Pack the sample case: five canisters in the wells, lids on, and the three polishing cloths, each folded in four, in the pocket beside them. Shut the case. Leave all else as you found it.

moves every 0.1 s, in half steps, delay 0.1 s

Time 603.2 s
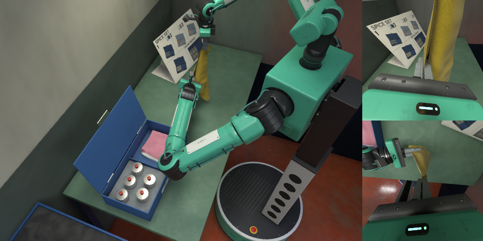C551 R528714534504600501508499600002e610632567 L513760537512527595594527480002e493747392

hold
hold
hold
hold
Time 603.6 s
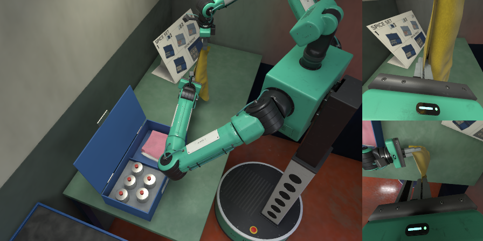C551 R528714534504600501508499600002e610632567 L513760537512527595594527480002e493747392

hold
hold
hold
hold
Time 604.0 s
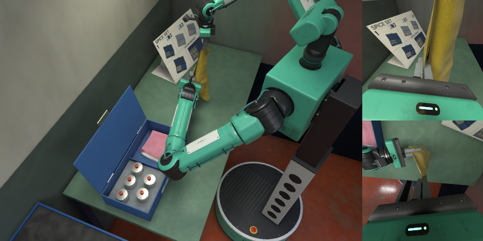C551 R528714534504600501508499600002e610632567 L513760537512527595594527480002e493747392

hold
hold
hold
hold
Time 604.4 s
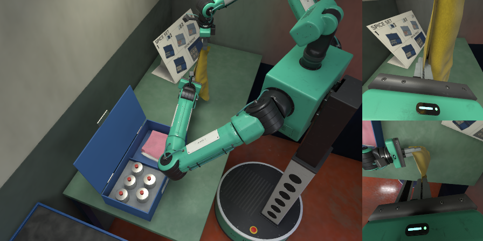C551 R528714534504600501508499600002e610632567 L513760537512527595594527480002e493747392

hold
hold
R504500502498496501500 L502496496496498501500
R502500506498490501500 L499494491492498499500
R500502510498484501500 L497492485488500496500
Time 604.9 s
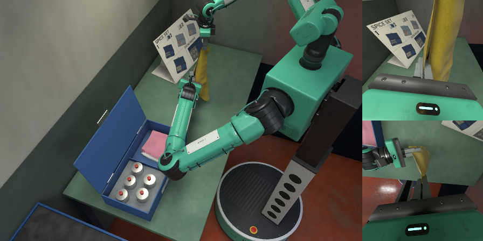C551 R528714534503600500507500600002e610633567 L513760536512529595594526480002e493747392

R500506514498478501500 L492490479482500496500
R498508518500472503500 L489486474477498495500
R498508521500468503500e499518516 L488484469472498495500e475444496
R499510523500466503500 L486482466471498494500e477442495
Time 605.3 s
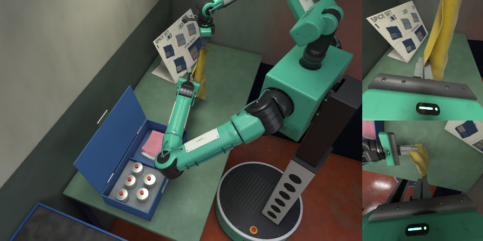C551 R527715537502600500491500600002e610636571 L511758532512540591596520478002e489739391

R499510523500466503500 L487482465471498494500e482450498
R496508522500466503500 L488482466471498494500e484456499
R496508522498466501500 L487482468471498494500
R496510522498466501500 L487480468471498494500
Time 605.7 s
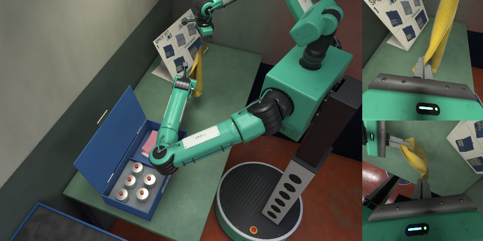C551 R525718542501600500466500594002e611640574 L507754524513558580597511477002e485728389

R497510524498466504500 L487478468470498496500
R499510523500468503500 L489476471470500499500
R498510521500470503500 L493474476470502502500
R495512521500470503500 L492470481469504505500
